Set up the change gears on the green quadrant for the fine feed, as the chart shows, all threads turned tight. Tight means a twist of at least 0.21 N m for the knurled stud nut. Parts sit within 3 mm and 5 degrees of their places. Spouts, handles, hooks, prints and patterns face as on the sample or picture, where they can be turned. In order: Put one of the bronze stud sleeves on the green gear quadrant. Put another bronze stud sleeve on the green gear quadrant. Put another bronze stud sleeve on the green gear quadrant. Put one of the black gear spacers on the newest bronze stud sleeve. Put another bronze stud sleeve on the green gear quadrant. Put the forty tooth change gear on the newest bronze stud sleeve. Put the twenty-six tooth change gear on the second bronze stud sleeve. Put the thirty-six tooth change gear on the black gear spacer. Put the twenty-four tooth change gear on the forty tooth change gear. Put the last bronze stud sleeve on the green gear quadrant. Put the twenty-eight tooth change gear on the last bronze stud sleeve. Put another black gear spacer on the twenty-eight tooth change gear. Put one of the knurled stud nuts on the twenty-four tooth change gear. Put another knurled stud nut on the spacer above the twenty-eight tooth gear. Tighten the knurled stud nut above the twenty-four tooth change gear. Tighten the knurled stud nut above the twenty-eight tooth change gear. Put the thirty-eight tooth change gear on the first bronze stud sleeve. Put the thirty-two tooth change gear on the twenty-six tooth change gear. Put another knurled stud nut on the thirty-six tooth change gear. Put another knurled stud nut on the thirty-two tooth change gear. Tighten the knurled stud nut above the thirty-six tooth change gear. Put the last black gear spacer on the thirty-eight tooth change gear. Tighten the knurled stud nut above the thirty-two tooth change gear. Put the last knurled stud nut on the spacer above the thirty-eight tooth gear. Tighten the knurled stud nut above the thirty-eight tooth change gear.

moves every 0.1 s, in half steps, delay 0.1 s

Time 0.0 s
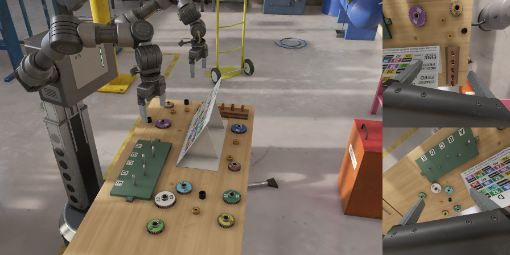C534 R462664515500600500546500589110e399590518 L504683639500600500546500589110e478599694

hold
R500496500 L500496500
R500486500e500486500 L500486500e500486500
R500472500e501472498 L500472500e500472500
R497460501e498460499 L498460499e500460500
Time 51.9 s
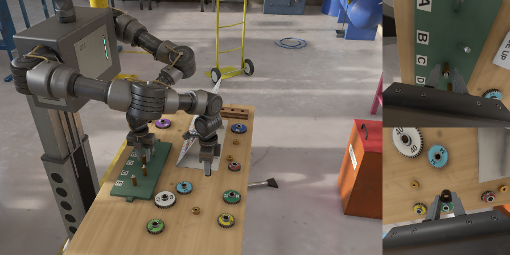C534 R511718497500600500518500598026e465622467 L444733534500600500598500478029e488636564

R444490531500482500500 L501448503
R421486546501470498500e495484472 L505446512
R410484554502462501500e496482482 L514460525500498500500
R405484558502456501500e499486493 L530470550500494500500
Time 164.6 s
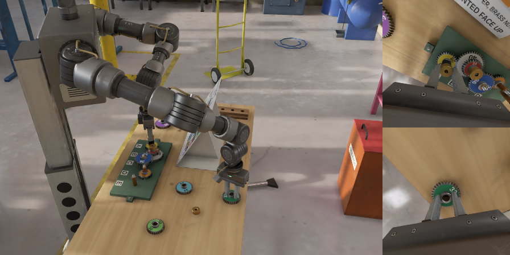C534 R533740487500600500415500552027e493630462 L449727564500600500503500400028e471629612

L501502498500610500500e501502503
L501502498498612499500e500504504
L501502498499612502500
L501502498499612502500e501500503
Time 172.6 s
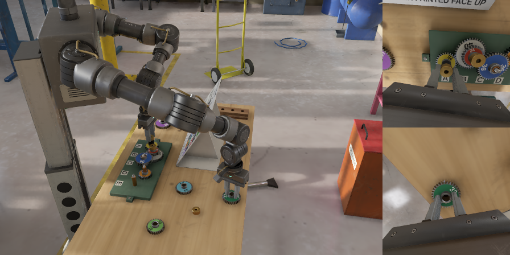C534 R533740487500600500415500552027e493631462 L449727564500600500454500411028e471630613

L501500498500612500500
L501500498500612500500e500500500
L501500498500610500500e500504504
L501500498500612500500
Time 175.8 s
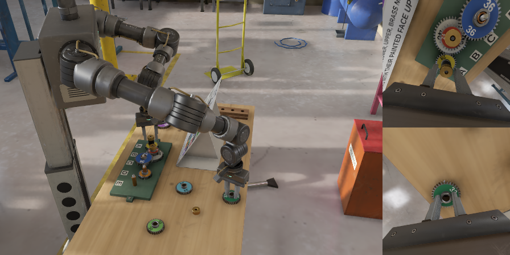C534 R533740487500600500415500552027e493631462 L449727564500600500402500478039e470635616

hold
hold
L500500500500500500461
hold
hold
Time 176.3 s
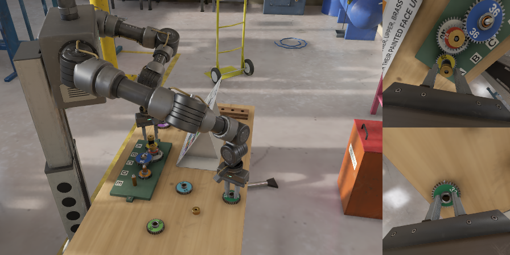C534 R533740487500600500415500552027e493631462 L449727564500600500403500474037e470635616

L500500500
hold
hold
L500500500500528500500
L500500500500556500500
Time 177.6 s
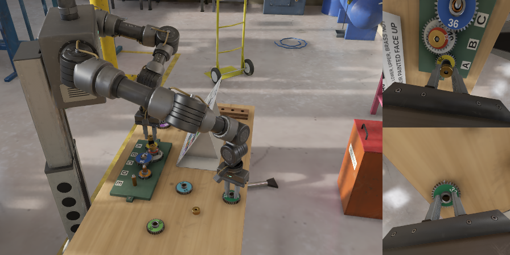C534 R533740487500600500415500552027e493631462 L449727564500600500404500527027e470633614

L502500501500600500500
L502498501500604500500e501500503
L502498501500604500500
L502500501499600502500
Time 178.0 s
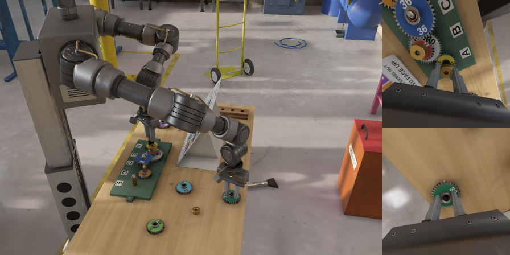C534 R533740487500600500415500552027e493631462 L448727564500600500445500584028e471631613

L500500500500600500500
L500498500500596500500
L500498500500562500500
hold
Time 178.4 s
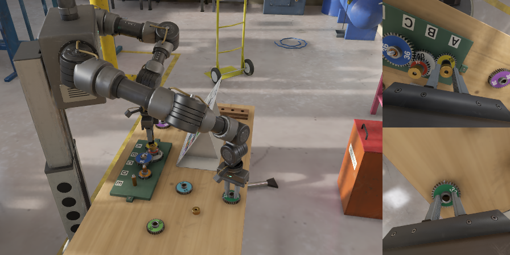C534 R533740487500600500415500552027e493631462 L449727564500600500511500599029e471627611

hold
hold
L500500500500500500513
hold
hold
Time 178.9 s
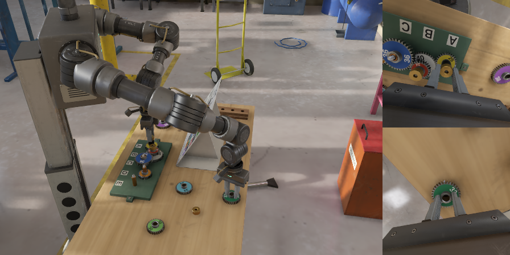C534 R533740487500600500415500552027e493631462 L449727564500600500515500599030e471626611

hold
hold
hold
L499476502500486500500
L501456507500472500503
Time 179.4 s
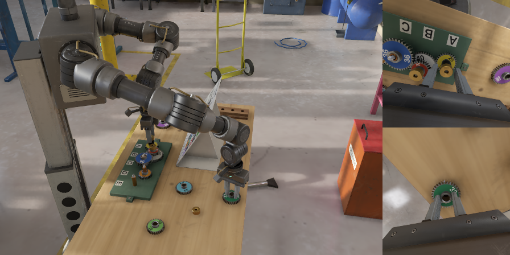C534 R533740487500600500415500552027e493631462 L449727564500600500514500599041e471626611

L505460532500470500500
L511474560500478500500
L515488585500484500500
L518500603500482500500
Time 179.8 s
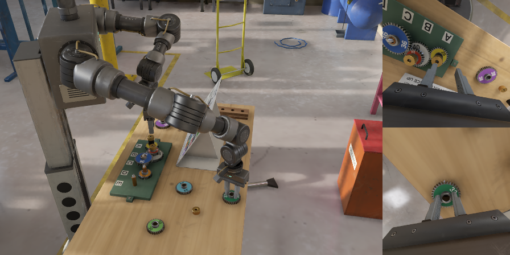C534 R533740487500600500415500552027e493631462 L450719573500600500494500600044e473621619

L516518609500470500500
L514534605499458502500
L514538601500454500500
L517534595500456500500
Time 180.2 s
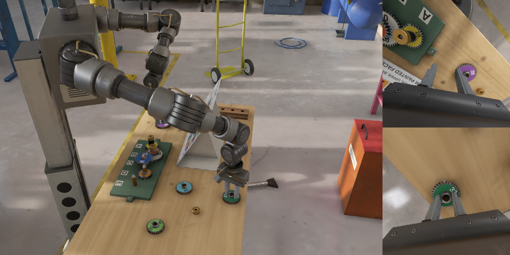C534 R533740487500600500415500552027e493631462 L454724596500600500470500595044e471623643

L515530585502464501500
L515526569502472501500
L510522549500482500500
L505518532500490500500
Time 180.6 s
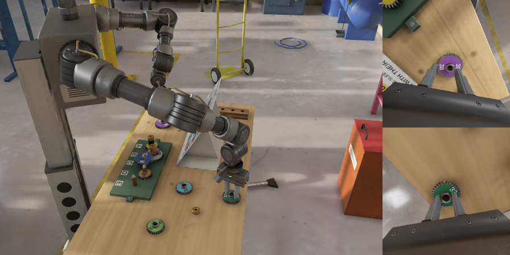C534 R533740487500600500415500552027e493631462 L457730613499600500447500585044e465627662

L503514515
L502512505501498498500
hold
L499502497500500500500
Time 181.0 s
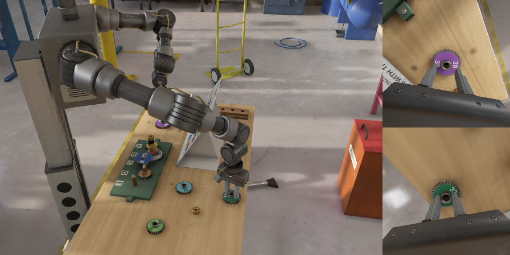C534 R533740487500600500415500552027e493631462 L458733616500600500444500583044e463629666

hold
L500500500
L500502500
L501516503
L501530503
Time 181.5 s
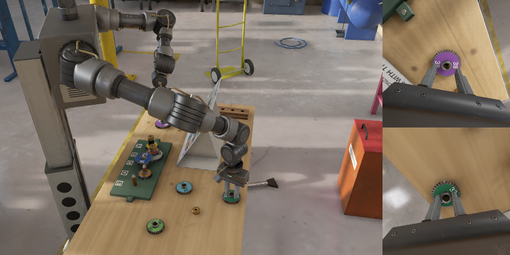C534 R533740487500600500415500552027e493631462 L458734616500600500444500583044e463629666

L499532502
L500526500
hold
L500504500
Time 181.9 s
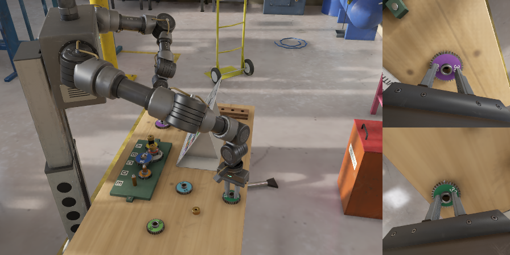C534 R533740487500600500415500552027e493631462 L458740616500600500444500583044e462634666

hold
hold
L499500502500500500460
L499500502500500500460
L500500500500500500460
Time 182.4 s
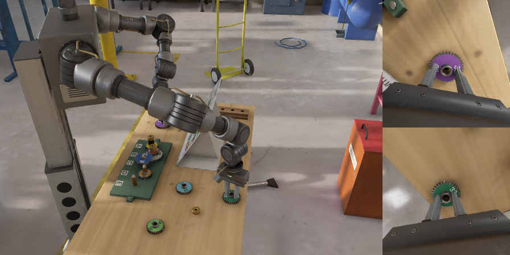C534 R533740487500600500415500552027e493631462 L458740616500600500444500583036e461635666

L500500500500500500472
hold
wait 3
R496476503 L500480491e510480490
R492452507 L501462478
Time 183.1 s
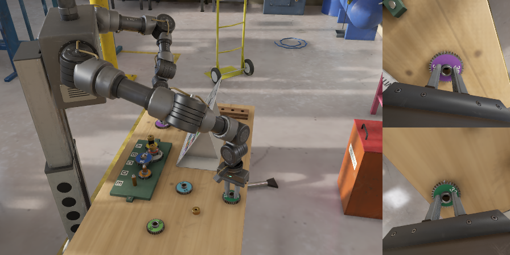C534 R533740487500600500415500552027e493631462 L458740616500600500444500583027e461635666

R482430513e499446477 L502452454
R468418517e496442473 L500450432
R465414520 L504448420
R465420522 L504448416
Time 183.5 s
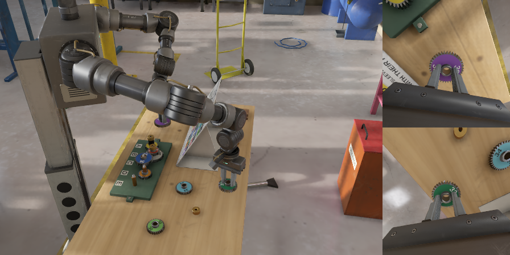C534 R528725490500600500415500552027e492621456 L459731605500600500444500583027e466629657

R462438525 L509444416
R459460526 L511444420
R459484526 L510454417
R464500524 L505468410
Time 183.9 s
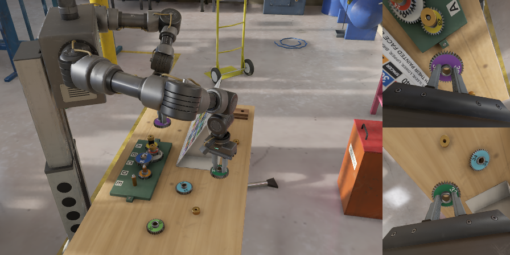C534 R520714495500600500415500552027e491614452 L461719587500600500444500583027e472621641

R480504512 L500482411
L500492416
R497498501 L498502431
L498508453
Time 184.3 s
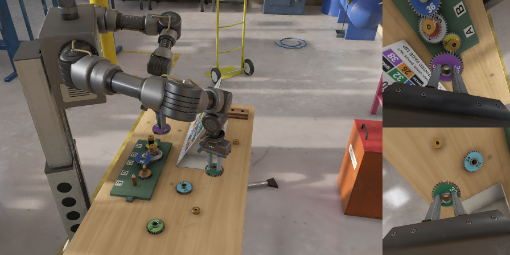C534 R517715497500600500415500552027e491614452 L461717568500600500444499583026e473620622

L496506478
L498500495
hold
L499496502
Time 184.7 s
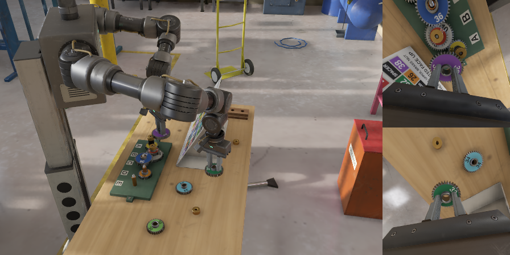C534 R517715498500600500415500552027e490614452 L461718563500600500444500583026e472621616

hold
hold
hold
hold
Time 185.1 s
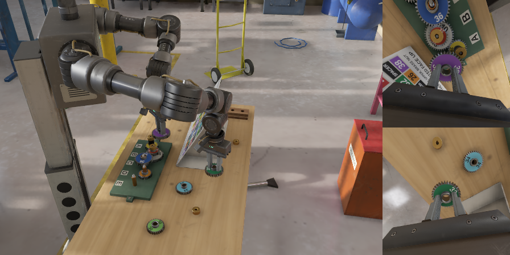C534 R517715497500600500415500552027e490614452 L461718564500600500444500583026e472621616

hold
B500500497
R498498499 B500500489
B500500477
R497498496500502500500 B500500465
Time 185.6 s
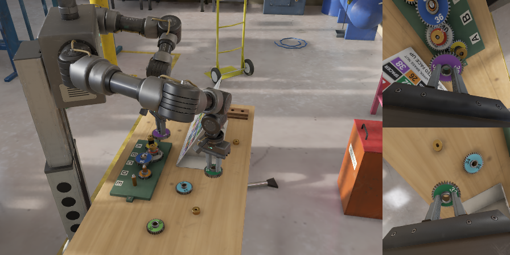C534 R515715495500600500416500554027e489614451 L461718562500600500446500584026e473621615

B500500454
R497496496 L497496496 B500500444
R497496496 L497496496 B500500436
R496496498 B500500429
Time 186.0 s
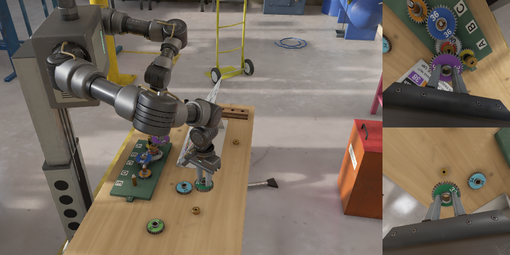C534 R505715475500600500425500566027e474614437 L461718549500600500459500591026e480621602

B500500425
B500500423
B500500423
B500500424
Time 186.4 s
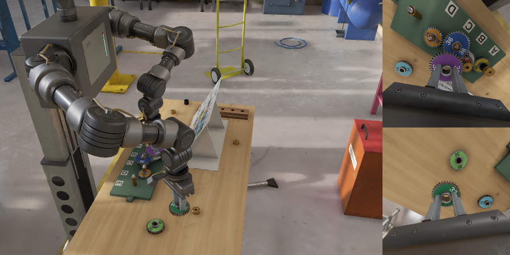C534 R482715448500600500442500581027e445614418 L456718530500600500480500598026e487621578

B500500427
B500500433
B500500439
B500500448
